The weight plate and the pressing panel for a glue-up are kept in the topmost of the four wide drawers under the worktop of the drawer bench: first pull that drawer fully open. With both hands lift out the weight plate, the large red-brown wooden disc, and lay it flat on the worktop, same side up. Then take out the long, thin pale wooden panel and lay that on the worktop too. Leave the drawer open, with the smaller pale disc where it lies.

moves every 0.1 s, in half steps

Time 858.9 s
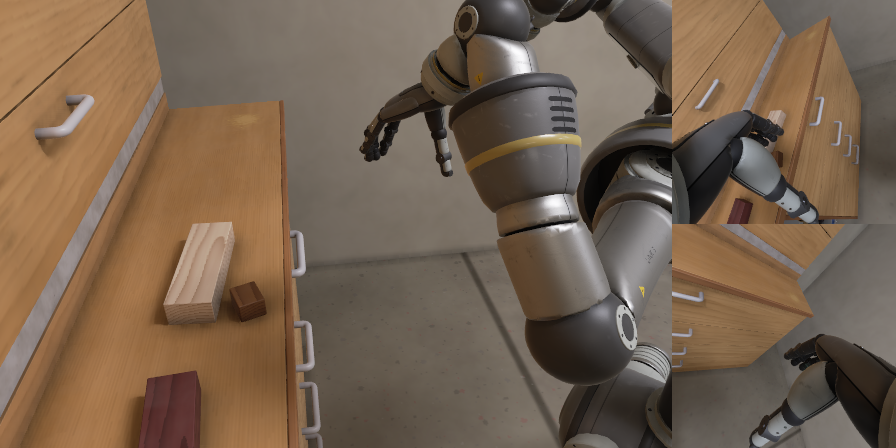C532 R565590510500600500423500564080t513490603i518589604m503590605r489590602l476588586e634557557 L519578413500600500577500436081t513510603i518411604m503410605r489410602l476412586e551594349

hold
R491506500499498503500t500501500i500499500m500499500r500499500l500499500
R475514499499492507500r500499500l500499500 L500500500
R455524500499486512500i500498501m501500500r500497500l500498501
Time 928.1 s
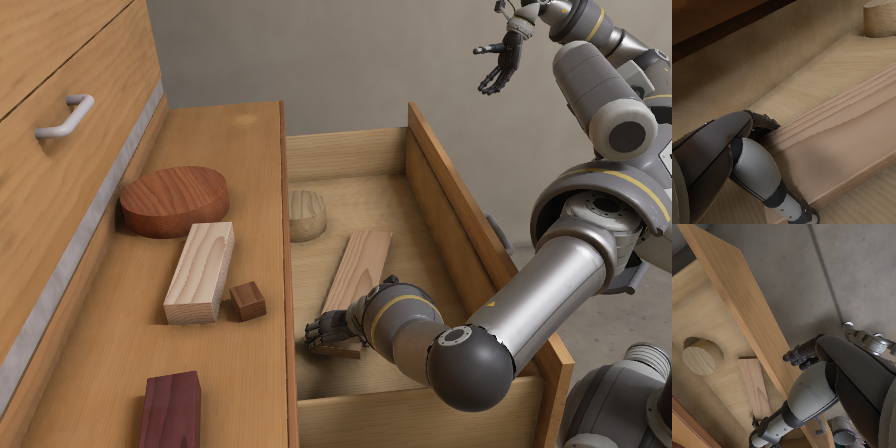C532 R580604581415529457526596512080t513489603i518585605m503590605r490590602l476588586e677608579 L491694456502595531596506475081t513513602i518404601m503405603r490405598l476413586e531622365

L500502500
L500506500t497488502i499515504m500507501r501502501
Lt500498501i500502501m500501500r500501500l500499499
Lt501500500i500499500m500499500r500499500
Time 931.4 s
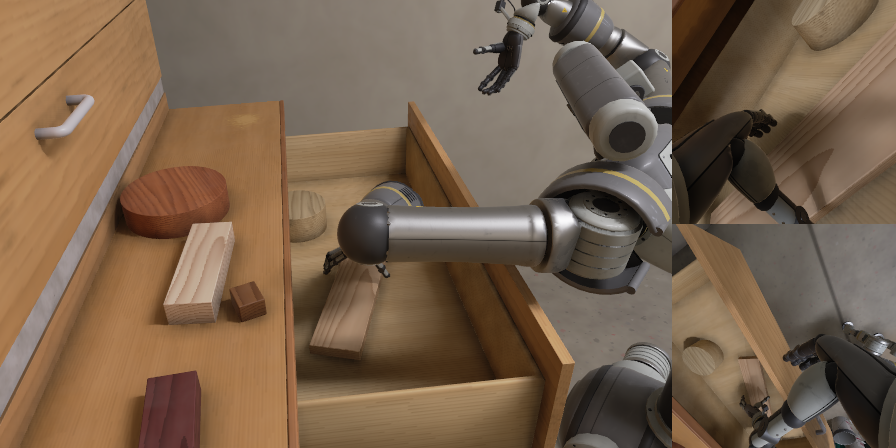C532 R580604581415529457526596512080t513489603i518585605m503590605r490590602l476588586e677608579 L502688500495599490597503476081t512524596i518397595m503397597r489396594l476400576e506615427

L500530500t500498501i500502502m500502502r500502501l501502502
L500528500t500495503i500503502m500501501r500504502l501503503
L500524500t500502499i500502501m500500501r500502501l500501500
L500518500t500499501i500503502m500502502r500502501l500502501
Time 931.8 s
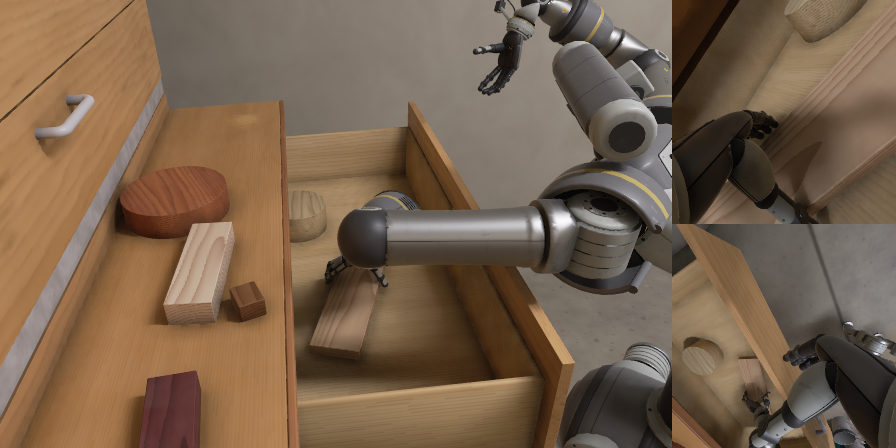C532 R580604581415529457526596512080t513489603i518585605m503590605r490590602l476588586e677608579 L502694500495599490597503476081t512521597i518399597m503398598r490399595l476402578e506618429

Lt500497501i500504502m500502501r500501501
Lt500501499i500501500m500501500r500500501
Lt500499500i500501500m500502501r500501501l500499499
Lt500497502i500499499m500505503r500505503l499502501
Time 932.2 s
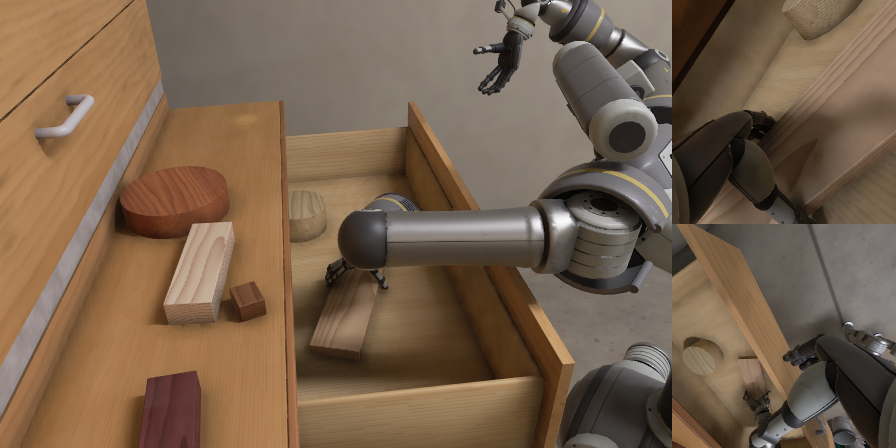C532 R580604581415529457526596512080t513489603i518585605m503590605r490590602l476588586e677608579 L502695500495599490597503476081t512521597i518401598m503400599r490400597l477405581e506619429

Lt500492505i500498499m500509506r500506504l499505504
Lt500490506i500499500m500506504r500504502l499503503
Lt501489504i500506503m500502500r500503501l499500500
Lt502478505i500512505m500504499r500505502l500498499
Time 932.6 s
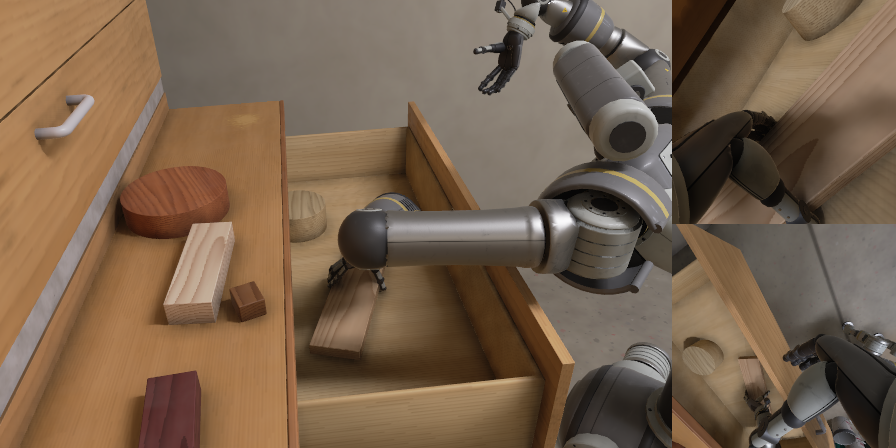C532 R580604581415529457526596512080t513489603i518585605m503590605r490590602l476588586e677608579 L502695500495599490597503475081t512516601i518402598m503404602r490404599l476410584e506619429

Lt502472505i499515505m500507500
L500502500m500508501r500506502
Lt501473504i500516506m500512503r500508502l500502502
hold
Lr500506502
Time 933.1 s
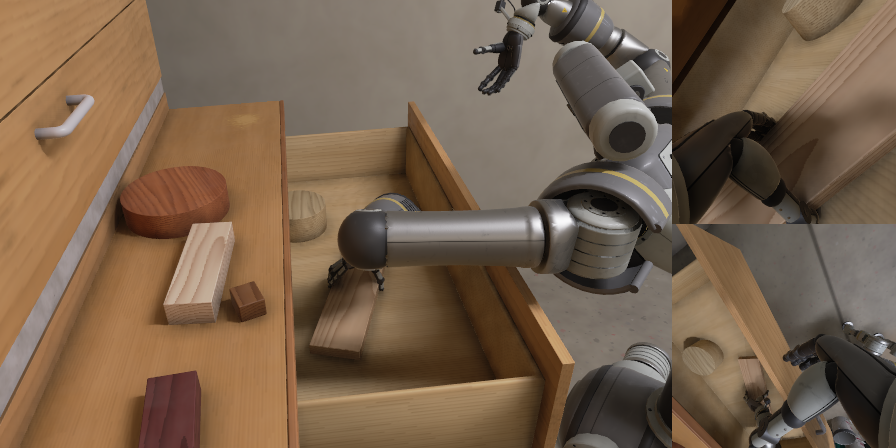C532 R580604581415529457526596512080t513489603i518585605m503590605r490590602l476588586e677608579 L502695500494599491597503475081t512513601i518404599m503405602r489405599l476411585e506619429

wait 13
Lt500474503m500512502r500507502
hold
hold
hold
hold
hold
L498500501
L498496501
L498492501
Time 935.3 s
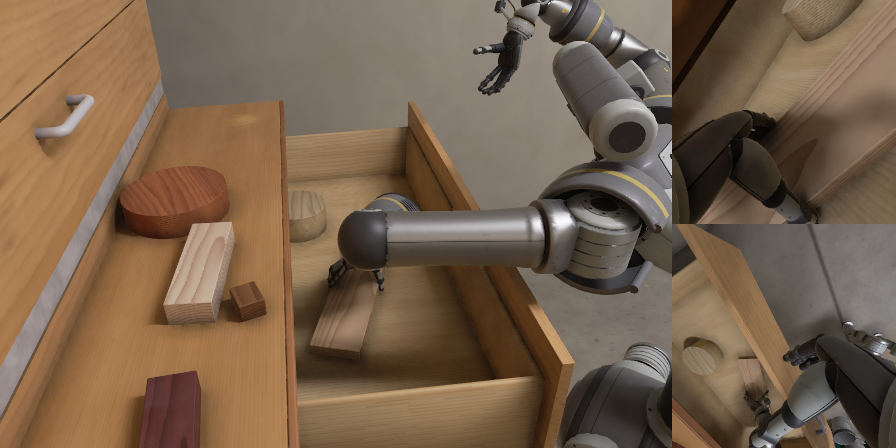C532 R580604581415529457526596512080t513489603i518585605m503590605r490590602l476588586e677608579 L502695500495599491597503475081t513512602i518403599m503404602r489404599l476412586e506618429

L498486501t500476503i499516505m500513502r501508503
L501480502
L501478502t497476503
hold
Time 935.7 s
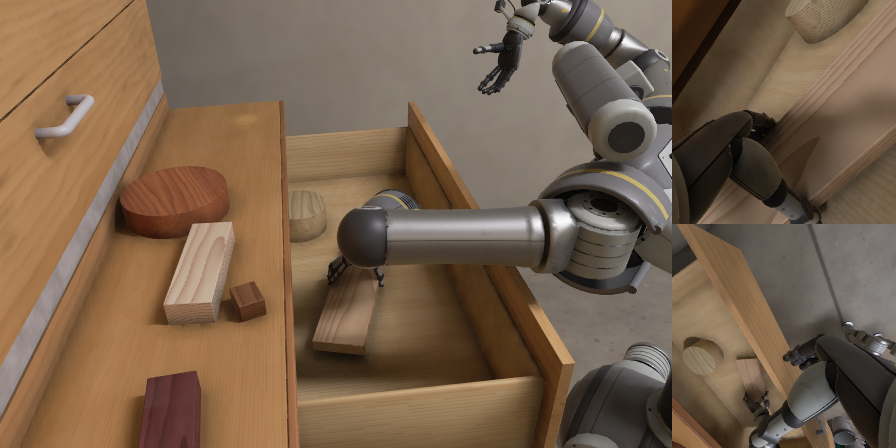C532 R580604581415529457526596512080t513489603i518585605m503590605r490590602l476588586e677608579 L502693500495599490597503476081t515512602i517403599m503405602r489405600l476412586e506617428

L500488500t495476503i500516505r501509503
hold
hold
L500480500500498500500t494476503m501513502
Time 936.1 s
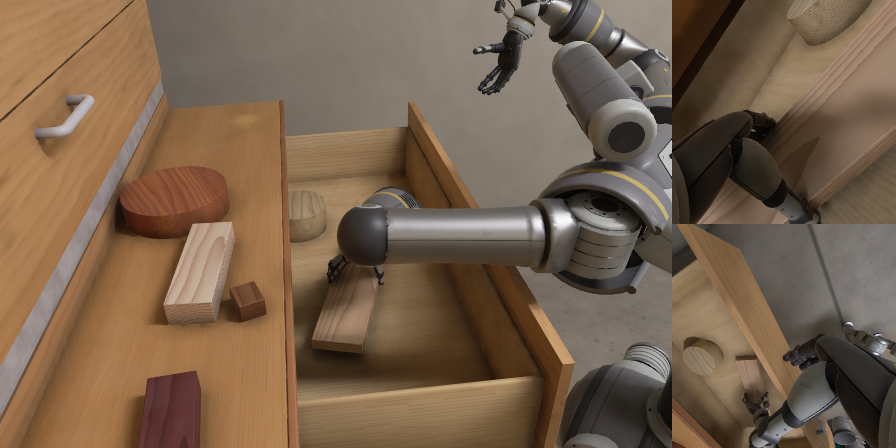C532 R580604581415529457526596512080t513489603i518585605m503590605r490590602l476588586e677608579 L502691500495599490597503476081t514512602i517403599m503405602r489405600l476412586e506616428

L498464501500496500500
L498448501500494500500
L497442499500494500500
L496430500500494500500e503474492
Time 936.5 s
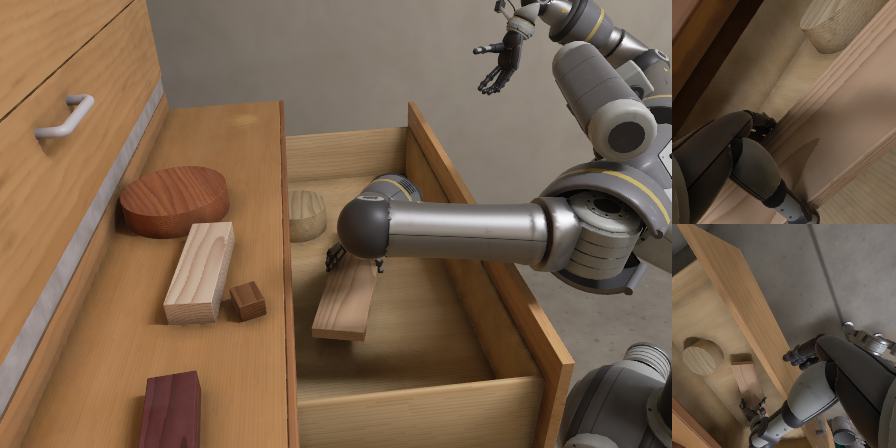C532 R580604581415529457526596512080t513489603i518585605m503590605r490590602l476588586e677608579 L501682500495599490598503479081t513513602i518403599m503405603r490405600l476412586e506611427

L496422500498492501500t494476503i500515505r501510503
L497416499498492501500
L498412501500492500500
L496410500500492500500
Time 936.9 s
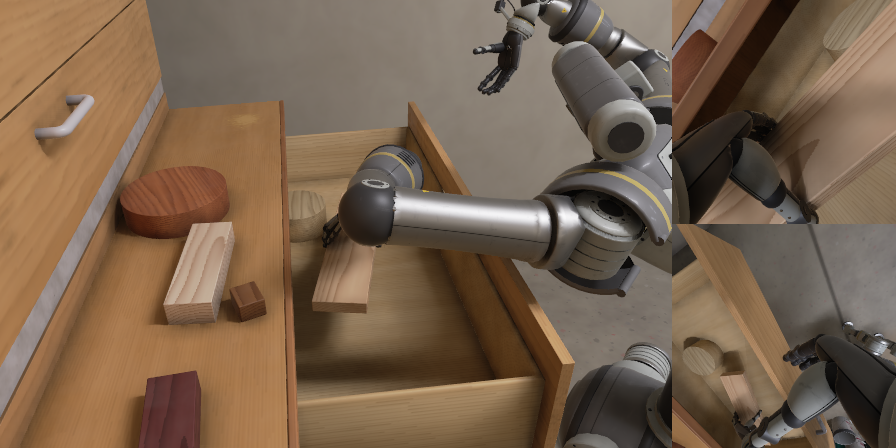C532 R580604581415529457526596512080t513489603i518585605m503590605r490590602l476588586e677608579 L501665500496599490599503485081t512513602i518403600m504405603r490405600l476412586e507604425

L491412500500492500500e508466494
L487412502500492500500
L483414502500490500500
L477414503498490501500t497476503
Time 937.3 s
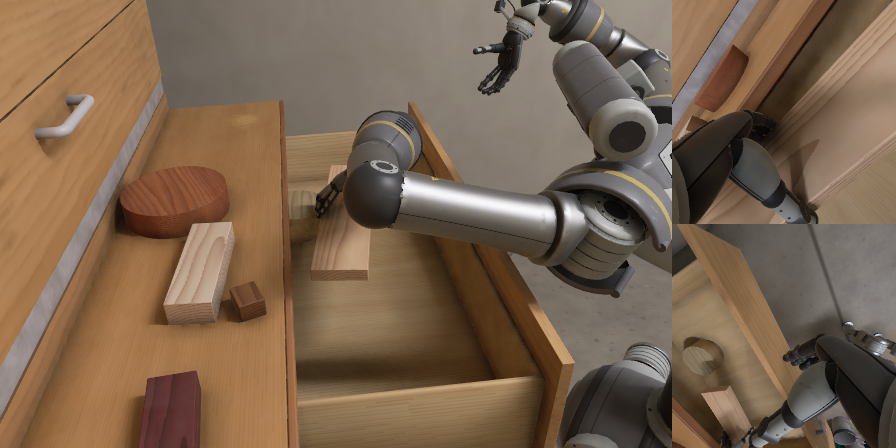C532 R580604581415529457526596512080t513489603i518585605m503590605r490590602l476588586e677608579 L498646500497599490600502492081t511513602i518404600m504405603r490405600l476412586e509596424

L470418502498492501500
L454428503500492500500e505482502
L441440503500492500500
L429462506500492500500
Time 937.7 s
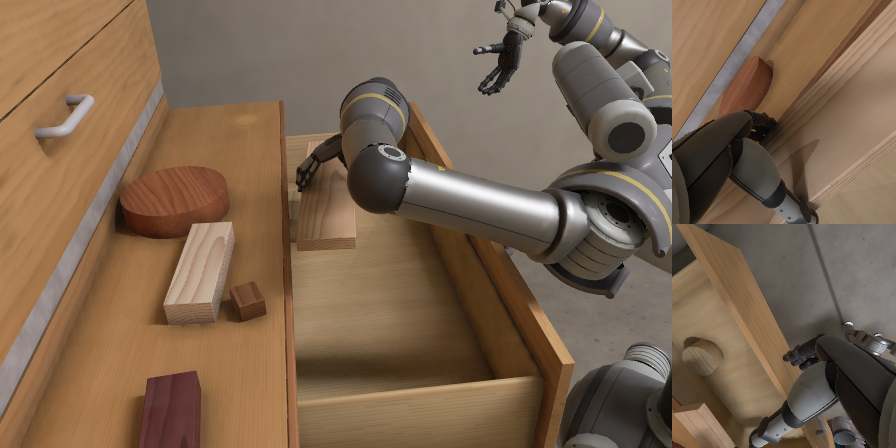C532 R580604581415529457526596512080t513489603i518585605m503590605r490590602l476588586e677608579 L488631501498599489600502499081t512513602i518403600m504405603r490405600l476412586e510591425

L421474508501494502500
L420488506499494503500
L422498505
L432502507501496502500t498477503r500511503
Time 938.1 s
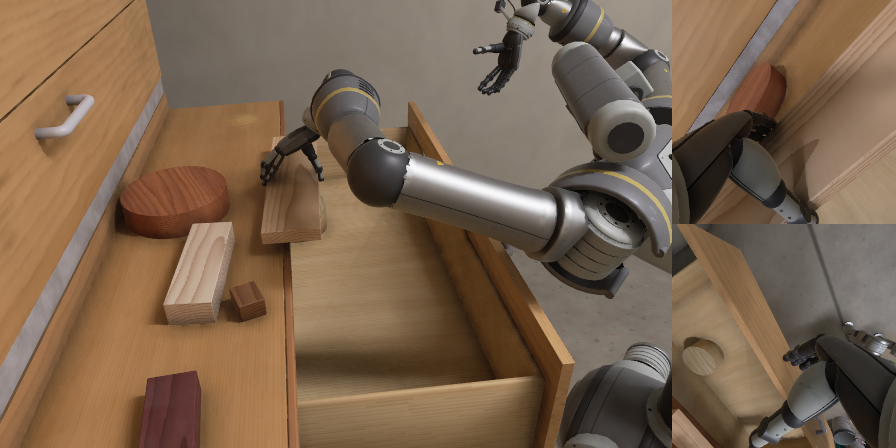C532 R580604581415529457526596512080t513489603i518585605m503590605r490590602l476588586e677608579 L470629502498599489600502503081t512513602i518403600m504405603r490405600l476412586e510591429

L443502506
L458508505501498502500
L471516505
L484520504
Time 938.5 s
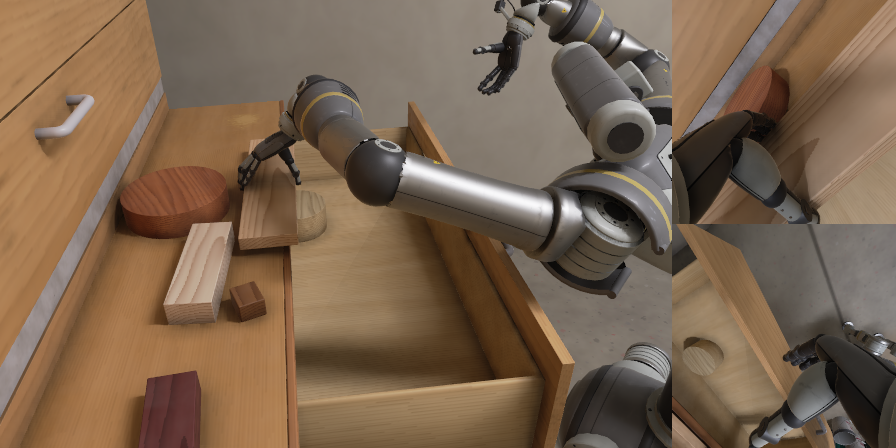C532 R580604581415529457526596512080t513489603i518585605m503590605r490590602l476588586e677608579 L460632503498599489600503505081t513513602i518403600m504405603r490405600l476412586e510593433

L492518502
L498508501
Lt495478503m500513502r501510503
hold
hold
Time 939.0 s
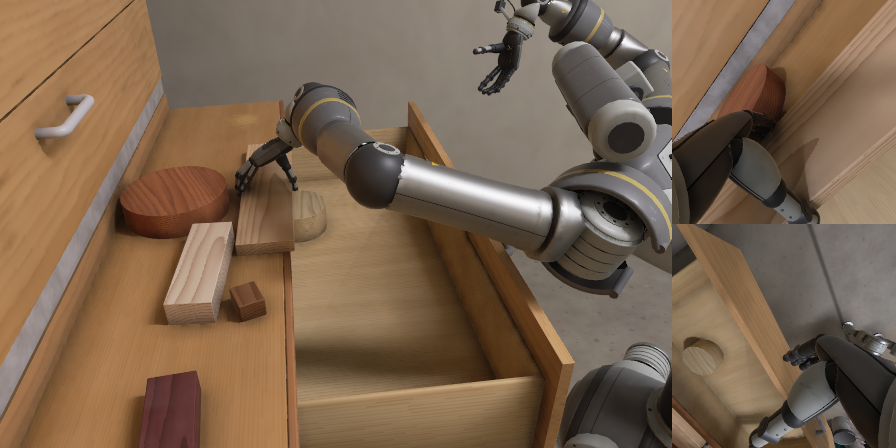C532 R580604581415529457526596512080t513489603i518585605m503590605r490590602l476588586e677608579 L459635504497599490600503505081t513513602i518403600m503405603r490405600l476412586e510594433

L498498510504500500500t495481502i500513504
L497498521510500502500t495485502i500511504m501511502
L496498533514500502500t496487502i501509503r501509503
L496496538519500502500t497489502i501508503m501510502
